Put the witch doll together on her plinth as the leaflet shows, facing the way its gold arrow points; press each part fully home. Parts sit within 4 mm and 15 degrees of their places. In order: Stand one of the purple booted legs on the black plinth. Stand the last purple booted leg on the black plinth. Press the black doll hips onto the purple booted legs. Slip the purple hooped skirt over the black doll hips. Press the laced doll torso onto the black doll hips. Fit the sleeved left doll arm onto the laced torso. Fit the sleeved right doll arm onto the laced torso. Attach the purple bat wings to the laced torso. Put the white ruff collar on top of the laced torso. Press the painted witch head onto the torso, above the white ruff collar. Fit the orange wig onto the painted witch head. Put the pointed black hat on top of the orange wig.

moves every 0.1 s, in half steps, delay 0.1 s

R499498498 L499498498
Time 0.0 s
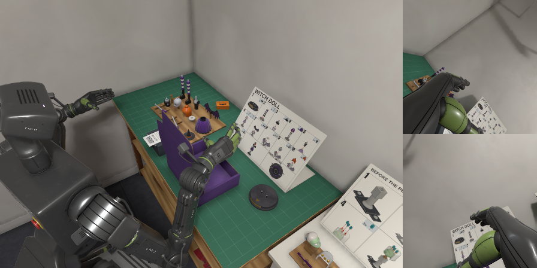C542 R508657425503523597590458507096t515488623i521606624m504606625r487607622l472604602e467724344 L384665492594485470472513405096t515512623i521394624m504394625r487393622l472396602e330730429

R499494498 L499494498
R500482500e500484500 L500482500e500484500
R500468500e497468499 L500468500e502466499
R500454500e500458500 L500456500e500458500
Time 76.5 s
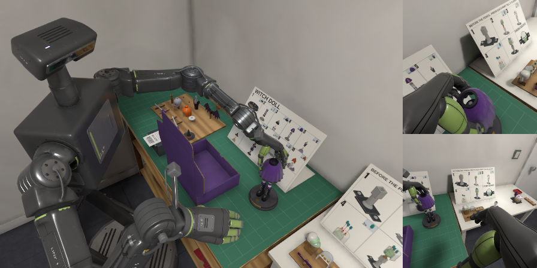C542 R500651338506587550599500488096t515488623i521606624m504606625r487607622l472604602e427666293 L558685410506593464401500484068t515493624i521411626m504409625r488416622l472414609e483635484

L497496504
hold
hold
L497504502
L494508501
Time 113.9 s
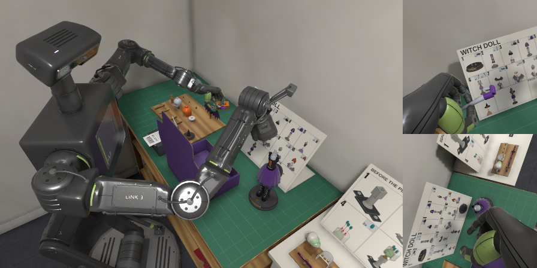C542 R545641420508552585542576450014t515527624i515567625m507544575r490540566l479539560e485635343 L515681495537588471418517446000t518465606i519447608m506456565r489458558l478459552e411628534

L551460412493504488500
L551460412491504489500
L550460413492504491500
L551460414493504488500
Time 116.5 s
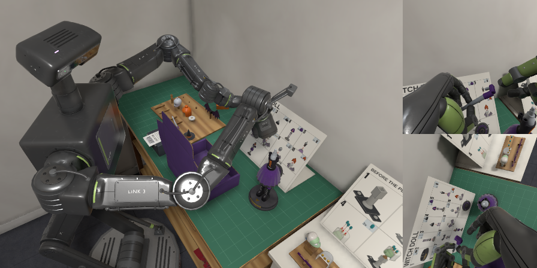C542 R547646427506552586542576451014t515527624i515567625m507544575r490540566l479539560e485635348 L548658443552573455418528450000t518465606i519446608m506456565r489458558l478459552e458616513

R501512518500498500500
R499508514e501492513
R497502506
R497498499
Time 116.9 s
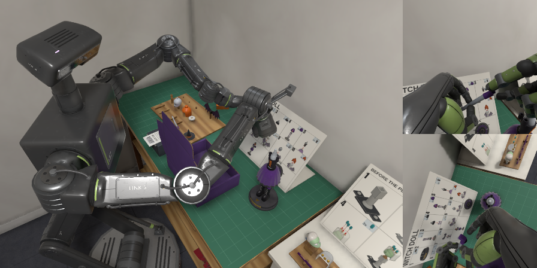C542 R548649431505552585543576452014t515527624i515567625m507544575r490540566l479539560e485635351 L548658443552573455418528450000t518465606i519446608m506456565r489458558l478459552e458616513

hold
hold
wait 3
R496498500
hold
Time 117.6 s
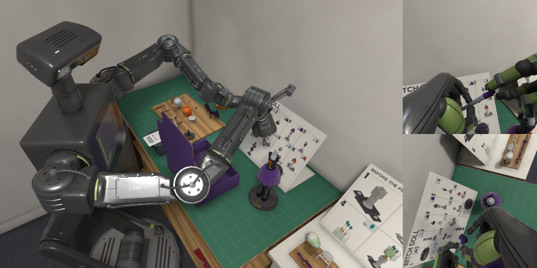C542 R548649431505552586543576452014t515527624i515567625m507544575r490540566l479539560e485634351 L548658443552573455418528450000t518465606i519446608m506456565r489458558l478459552e458616513

R496498497
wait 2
R497498499499500503500
R498498501499502507500e501478511
R501498502498502513500
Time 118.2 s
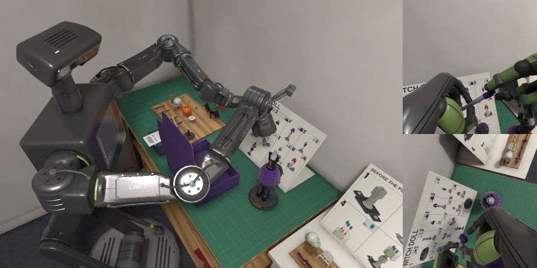C542 R548649431504552585541577451014t515527624i515567625m507544575r490540566l479539560e485634352 L548658443552573455418528450000t518465606i519446608m506456565r489458558l478459552e458616513

R502498499497504515500t500505500i500496500
R500500500499504514500e499474526
R498498501499502510500i500495500
R499498498t500504500i501495500
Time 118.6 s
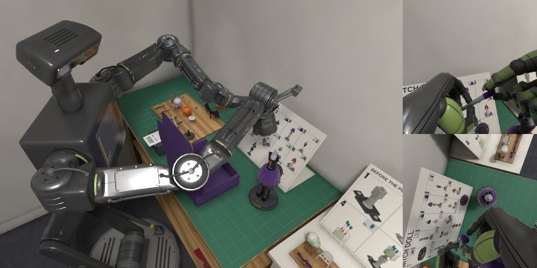C542 R549649432501554584532580449008t515531624i515564625m507544575r490540566l479539560e485628356 L548658443552573455418528450000t518465606i519446608m506456565r489458558l478459552e458616513

Ri501495500
R496496497500500500500t500504500i501495500
Rt499504500i500495500
R496498497i500495500
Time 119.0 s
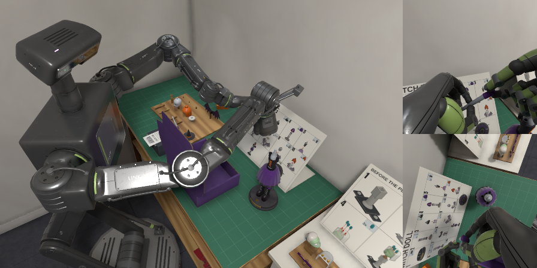C542 R549649432500554584531580449002t515534624i516559626m507544575r490540566l479539560e484627357 L548658443552573455418528450000t518465606i519446608m506456565r489458558l478459552e458616513

Rt502517494i503483493m500500498r500500498l500500499
Rt505535482i507466480m500500497r500500497l500500497
Rt508546469i511457467m500500497r500500497l501500497
Rt508545470m500500497r500500497 Lt500497498
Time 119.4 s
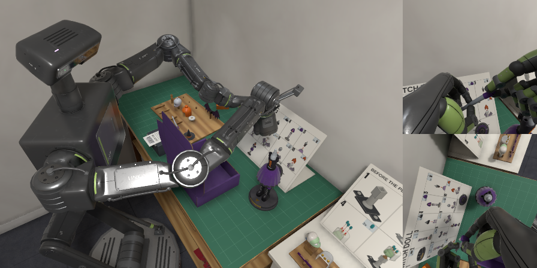C542 R549649432500554584531580448000t515537624i517556625m507544572r490540564l478539558e484627358 L548658443552573455418528450000t518465606i519446608m506456565r489458558l478459552e458616513

Rt508545470i510456467m500500497r500500497l501501497 Lt500499500i500501500
Rt508541473i512452465m500500497r500500497 Lt500501500i500499500
Rt508539475m500500497r500500497l500500498 Lt500503500i499497500
Rt508538476i512450464m500500497r500501497l500500498 Lt500505501i499495500
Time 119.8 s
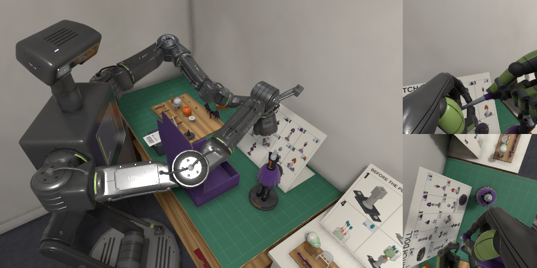C542 R549649432500554584531580448000t514542622i516561626m507544569r490540560l479540555e484627358 L548658443552573455418528450000t518466607i519446608m506456565r489458558l478459552e458616513

Lt500509500i499488499m500501503r500502503l501502502
Rt508537476i512449463m500500497r500501498l500501498 Lt500505500i499491500m500502504r501502504l501502503
Lt500500499m500501507r501503504l500501505
Rt508536477m500500497r499501498 Li500499500m500500506r500501503l500500504
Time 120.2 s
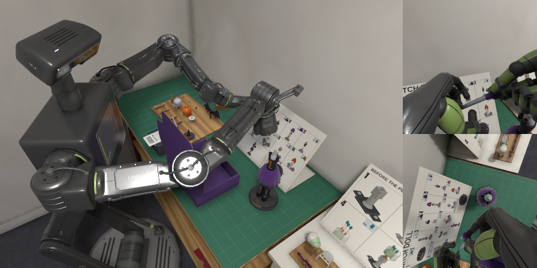C542 R549649432500554584531580448000t514543621i516562626m507544565r490541558l479540552e484627358 L548658443552573455418528450012t518473607i518435608m506457568r490460561l479461555e458616513

Lm500499505l500500503
Rm500501499r500501499l500501499 L497496499r500500502
L490484506r500500502l501500502
L479472512
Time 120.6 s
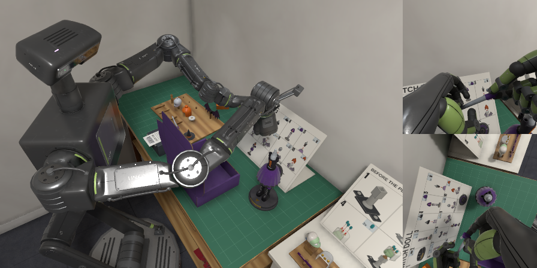C542 R549649432500554584531580449000t515543622i516562626m507545563r490542556l478541551e484627358 L548658443552573455418528450011t518471606i518434608m506457574r490461564l478461558e458616513

L475464516r500499501
L474464519r500499501
L475466516
Rt507535478i512448462r499501500 L479472512
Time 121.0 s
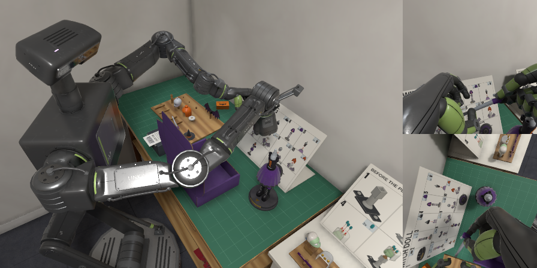C542 R549649432500554584531580449000t515543622i516562626m507545563r490542556l478542551e484627357 L543651448552573455418528450010t518471606i518434608m506456574r490460566l479461560e453614517

L490482506
L496492500
hold
hold
R495482498497492495500 L474500510501506506500t499505501i499496500
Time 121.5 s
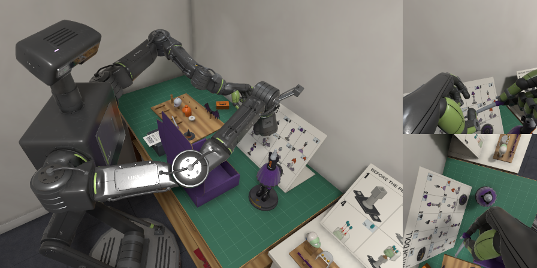C542 R549649432500554584531580449000t515543622i516561626m507545563r490543556l478542551e484627358 L541648449552573455418528450010t518471606i518434608m506456574r490460566l479461560e449613519

R495466498494484490500e497460504 L449500524503514510500
R492456498491480484500e497448499 L428500536504520511500t499504500e425506542
R488454491487476480500e497456495 L416502542504524516500e412510543
R480460484487474480500e498470480 L413500544504526516500
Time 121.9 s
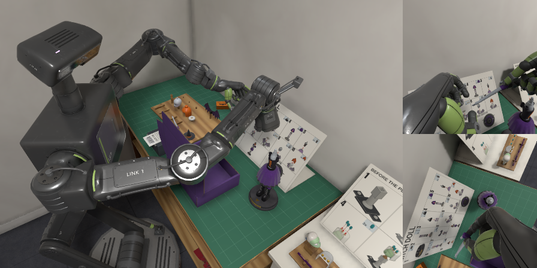C542 R549644432496558581541575449000t515543622i516561626m507545563r490543556l478542551e484620357 L531649454543577453412523458017t517475607i517431608m506456574r490460566l479461560e439614525

R476472477488474479500e503484464 L414502543504526516500
R470482471489472481500e504492454 L415504541505526518500
R465488467488474482500e501500449 L415504541505526518500
R460494465487474480500 L415504541505526518500
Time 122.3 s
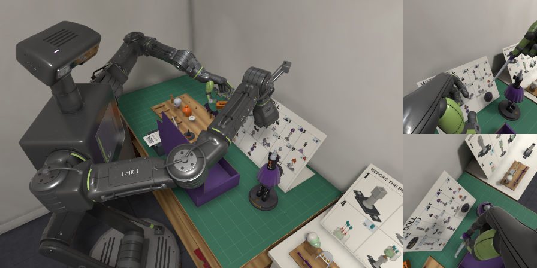C542 R543638428489567574562562453000t515543622i516561626m507545563r490543556l478542551e484616349 L511650464524582449404513477017t517476606i517430608m506456574r490460566l479461560e418621533

R460498465487474480500t508534479i513448461 L417504540504526516500
R465496467488474482500 L429502533503522514500
R475496468488472482500 L447502525504516511500
R485498469488472482500 L473500513
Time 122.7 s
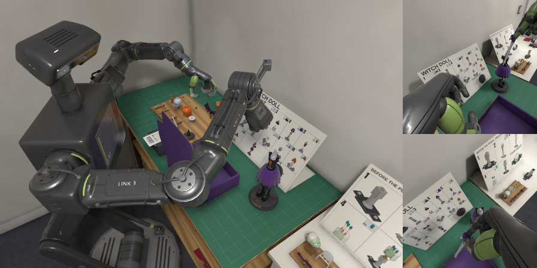C542 R535638420486576564579547461000t515543622i515561625m507545563r490543556l478542551e484617337 L493651472505585448400503494017t517476606i517430608m506456574r490460566l479461560e403632534

R496498472488474482500 L490500503501504502500
R509496475487474480500
R517494477488474479500 L499498498
R525496479489474481500t503534479
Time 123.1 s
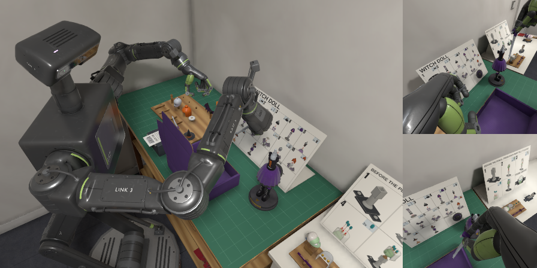C542 R535638414485584553591532475000t518543622i515561625m507545563r490543556l478542551e483617331 L490652474501586449400501499017t517476606i517430608m506456574r490460566l479461560e400633534

R534496479487474480500
R542496481487474480500
R546496484488474479500
R548498483488474479500
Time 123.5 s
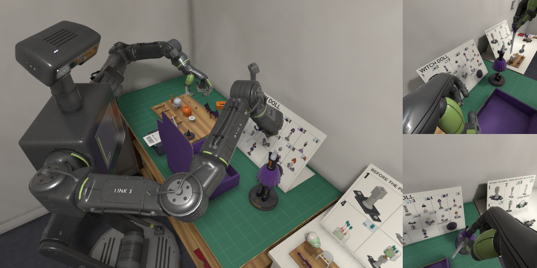C542 R543638409489590542598516492000t519543622i515561625m507545563r490543556l478542551e483617330 L490652474501586449400500499017t517476606i517430608m506456574r490460566l479461560e401633534

R548498483487474480500t501534479i513448461
R544500485488474482500
R540504485488474479500e503498510
R532512487488474479500
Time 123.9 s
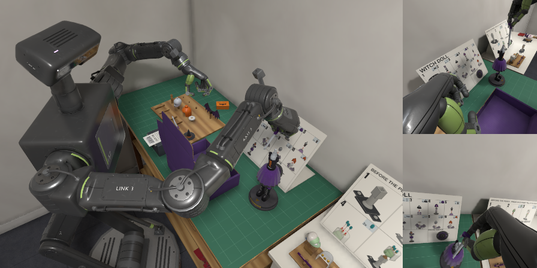C542 R554638406494595531599502512000t518543622i515561625m507545563r490543556l478542551e484617333 L490652474501586449400500499017t517476606i517430608m506456574r490460566l479461560e401633534

R524520489488474479500
R516532491488474479500
R508540493488474479500t502533480i513447460
R501546497488474479500
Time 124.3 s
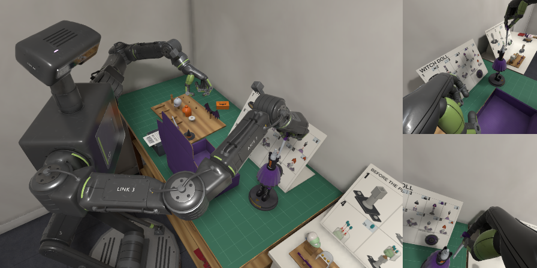C542 R561643404504598522594489533000t517543622i515561625m507545563r490543556l478542551e484620332 L490652474501586449400500499017t517476606i517430608m506456574r490460566l479461560e400633534

R497552499488476482500
R496558500489480485500
R496562497493484488500
R496558497
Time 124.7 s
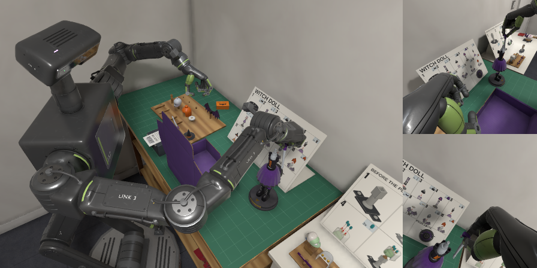C542 R561655404514598514584481550000t517543622i515561625m507545563r490543556l478542551e484628328 L490652474501586449400500499017t517476606i517430608m506456574r490460566l479461560e400633534

R496546497499498498500t501533481e497520495
R498524497
hold
R497498499
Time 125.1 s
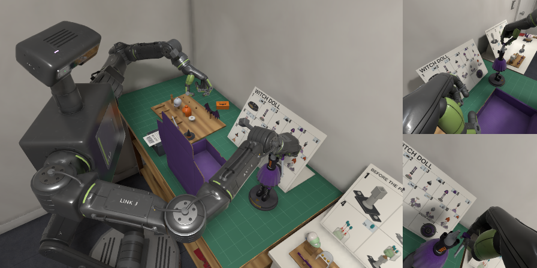C542 R561665403516598513581479554000t515542622i515561625m507545563r490543556l478542551e483633327 L490652474501586449400500499017t517476606i517430608m506456574r490460566l479461560e401633534

Rt507534480
Rt512534480
R498496497t519533481i511452462
Rt514523484i501497500
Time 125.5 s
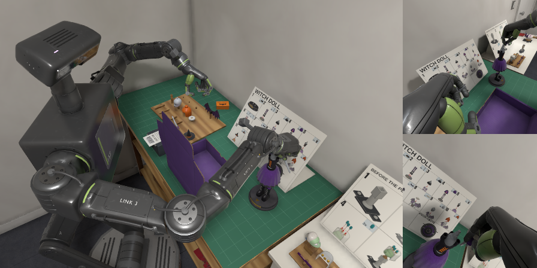C542 R561666404516598513582479554000t506557615i522524606m507546563r490543556l478542551e483633327 L490652474501586449400500499017t517476606i517430608m506456574r490460566l479461560e401633534

R498496497t510519487i497509513
R498496497t504480512i492534526m499497512r500497510l501497509
Rt503478512i493530520
Rt504481510m500497510
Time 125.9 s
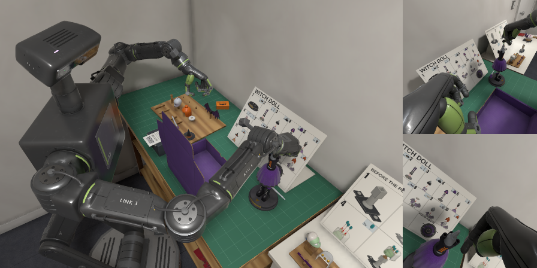C542 R561665403516598513582479554000t511559615i522524611m506546564r490542558l478540553e483633327 L490652474501586449400500499017t517476606i517430608m506456574r490460566l479461560e401633534

Rt506492504
Rt506493504
Rt506491504i498516507
Rt504482505i497527508
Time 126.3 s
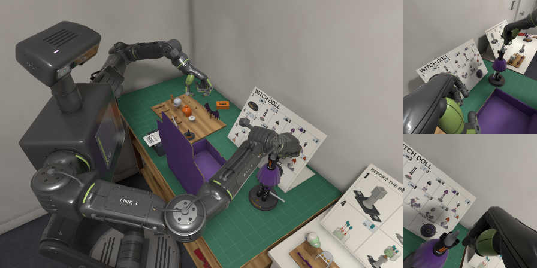C542 R561665403516598513582479554000t508550621i519539620m506544574r490540566l479539560e483633327 L490652474501586449400500499017t517476606i517430608m506456574r490460566l479461560e401633534

Rt500465505i497540508
Rt502456503i498554502
Rt505462499i500538497
Rt506473497
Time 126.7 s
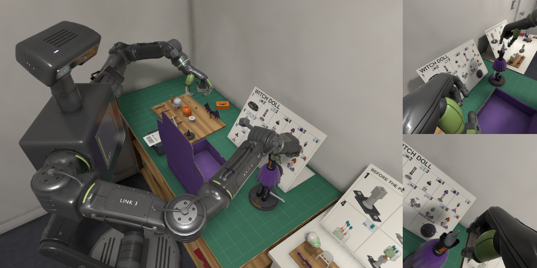C542 R561665403516598513582479554029t509518627i516580629m506544574r490540566l479539560e483633327 L490652474501586449400500499017t517476606i517430608m506456574r490460566l479461560e401633534

Rt504484497i500511497
Rt501490498
Rt501495499i499504499
hold
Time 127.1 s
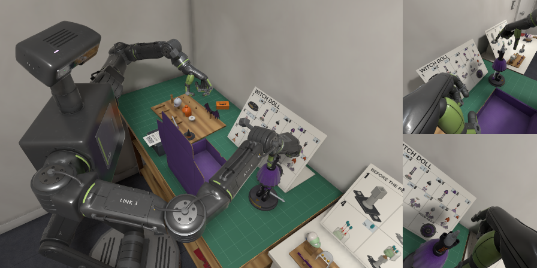C542 R561665403516598513582479554069t514490623i516604624m506544574r490540566l479539560e483633327 L490652474501586449400500499017t517476606i517430608m506456574r490460566l479461560e401633534

hold
R495516480503500501500t500511502i500488502
R493536458506502503500t500511501
R490552441508504507500t500512500i500487500
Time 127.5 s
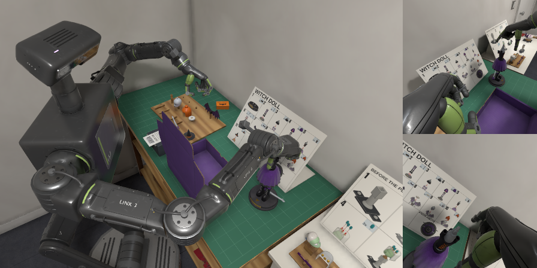C542 R561668401515598514582479553062t515494625i515598625m506544574r490540566l479539560e483634325 L490652475501586449400500499017t517476606i517430608m506456574r490460566l479461560e401633534

R488560433508504507500t500509496i500489491
R489566431509504509500t500510491i500488486
R489566431509504509500t501513483i501489484
R489564431509504509500t501511486i501490491e471530457
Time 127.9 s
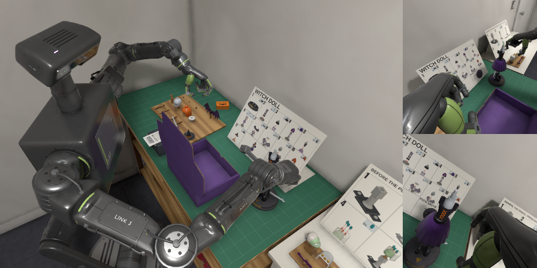C542 R559682387510597521585481549039t516509618i516581614m506544574r490540566l479539560e478643314 L490652474501586449400500499017t517476606i517430608m506456574r490460566l479461560e401633534

R486566430509504509500t500511491i501490496
R488566429509504509500t500510497i501490499
R490562432508504507500t501512499i501494499
R490550446506502506500i501495500
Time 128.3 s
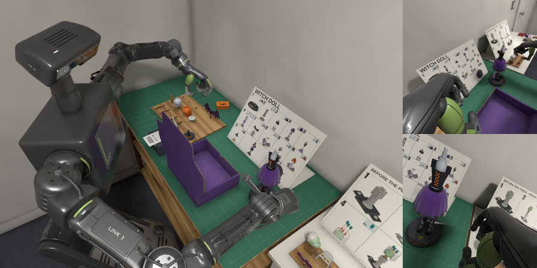C542 R556697372504596527587483545018t517523607i517568608m506544574r490540566l479539560e471650305 L490652474501586449400500499017t517476606i517430608m506456574r490460566l479461560e400633534

R492536461505502504500i501496500
R494518478t499495499i500496499l500500499
Rt500505496i502487494m500500498r500501498l500501498
Rt500501500i500499500m500500501r501500500l500501500
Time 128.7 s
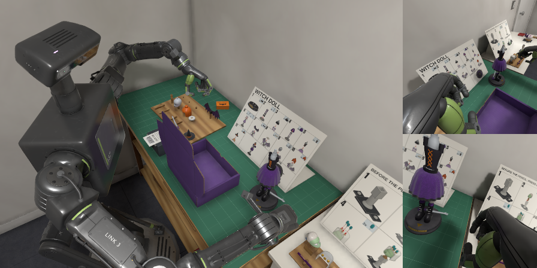C542 R555704365502595530588484544011t517527606i518563607m506543574r490540566l479539559e467654302 L490652474501586449400500499017t517476606i517430608m506456574r490460566l479461560e400633534

Rm500500501l500500501
Rt501499501i499506503r500500501
Rt500500501
R498498501
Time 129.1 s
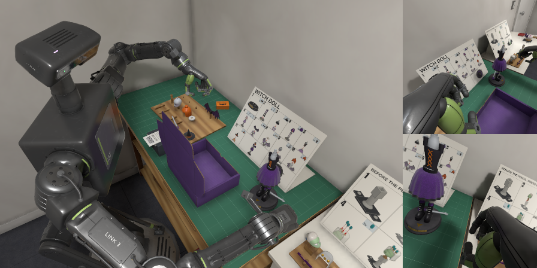C542 R555704365502595530588484544008t518530606i518563607m506543574r490540566l478539560e467654302 L490652474501586449400500499017t517476606i517430608m506456574r490460566l479461560e401633534

R498500501
hold
R497498499
hold
hold
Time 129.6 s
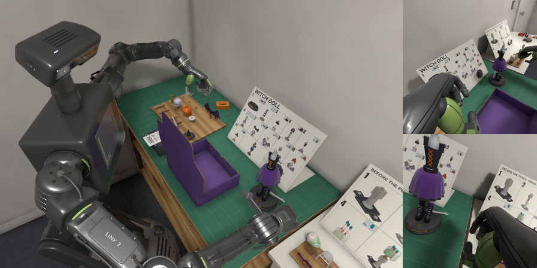C542 R555704366502595530588484544008t517530607i518563608m506543574r490540566l478539560e467654302 L490652474501586449400500499017t517476606i517430608m506456574r490460566l479461560e401633534

B501497504
B505488517
B511476534
B516466549
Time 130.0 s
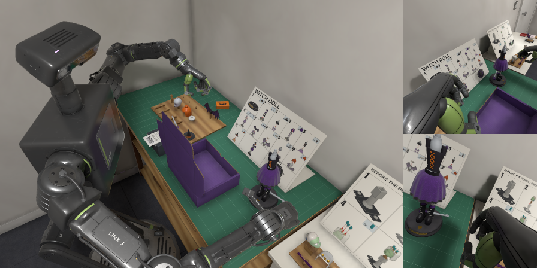C542 R557703369502596529587484547008t517530607i518563608m506543574r490540566l478539560e470654301 L488652476503586449400501495017t517476606i517430608m506456574r490460566l479461560e399633532

B519459558
B520456563
B520457562
R496496505500500500500 B518462555
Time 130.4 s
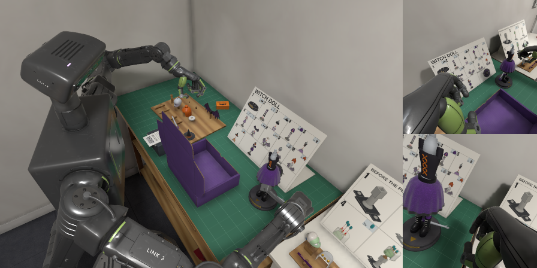C542 R570704379496595530577484562008t517530607i518563608m506543574r490540566l478539560e494654299 L484651471512586451403500478017t517476606i517430608m506456574r490460566l479461560e385633514

B514470543
B508482527
B503493511
hold
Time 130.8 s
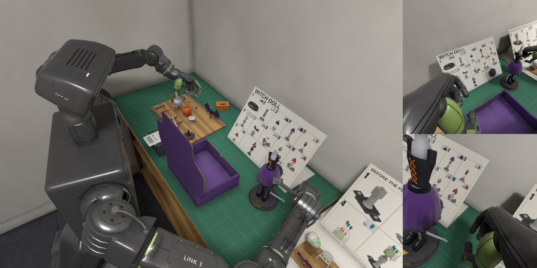C542 R577704387492595529570484570008t517530607i518563608m506543574r490540566l478539560e513654300 L481652469517586452406500467017t517476606i517430608m506456574r490460566l479461560e376633498

hold
hold
hold
hold
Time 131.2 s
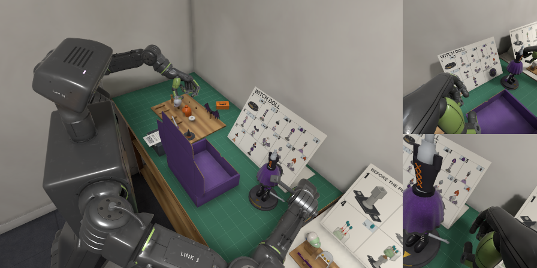C542 R576704389493595529570484570008t517530607i518563608m506543574r490540566l478539560e514654300 L479652471518586452406501467017t517476606i517430608m506456574r490460566l479461560e376633498

hold
hold
hold
hold
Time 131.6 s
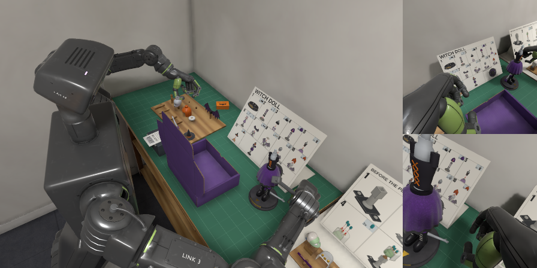C542 R576704388492595529570484570008t517530607i518563608m506543574r490540566l478539560e514654300 L480652470517586452406500467017t517476606i517430608m506456574r490460566l479461560e376633498

R498520513
R497546527
R495566540
R495570544501500502500
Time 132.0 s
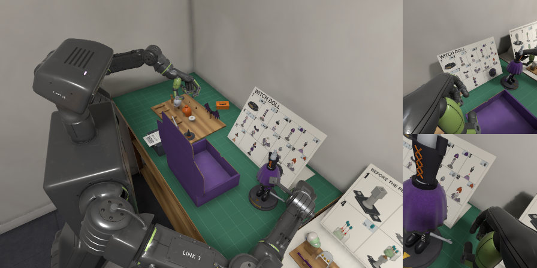C542 R576711392492595529570484570008t517530607i518563608m506543574r490540566l478539560e514657303 L480652470517586452406500467017t517476606i517430608m506456574r490460566l479461560e376633498

R495562540
R495544528500500500500
R496522514
hold
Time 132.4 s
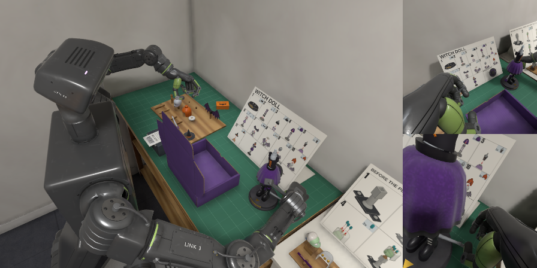C542 R575723401491595529569485570008t517530607i518563608m506543574r490540566l478539560e512664315 L480652471517586452406500467017t517476606i517430608m506456574r490460566l479461560e376633498

hold
hold
R495518503499498498500
R493536508499494498500
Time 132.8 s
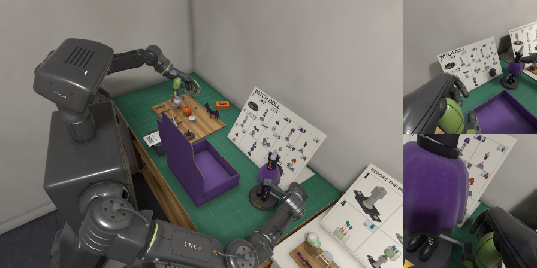C542 R575725401492595529569485571008t517530607i518563608m506543574r490540566l478539560e512665316 L480652470517586452406500467017t517476606i517430608m506456574r490460566l479461560e376633498

R492540511
R494532510
R495524507
R497514504
